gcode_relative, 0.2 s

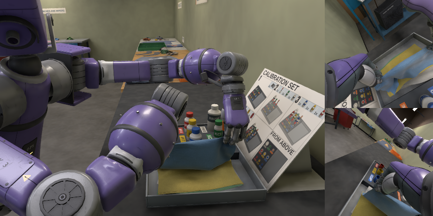R 389 151 124, -6 17 -98, -33 93 17, 0, tips 14 43 124, 22 49 125, 7 54 127, -13 47 121. L 576 216 124, -9 24 -97, -32 91 25, 0, tips 13 -45 123, 22 -51 126, 7 -54 125, -13 -47 122. Base. Camera 590 -464 480, -28 89 -36, 96 29 -3

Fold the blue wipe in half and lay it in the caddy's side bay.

T1 G91 G1 X3.5 Y-9.8 Z-8.0 A-0.6 B0.0 C0.0 S0.0
T2 G91 G1 X3.8 Y-10.4 Z-7.9 A-0.8 B-0.3 C0.0 S0.0
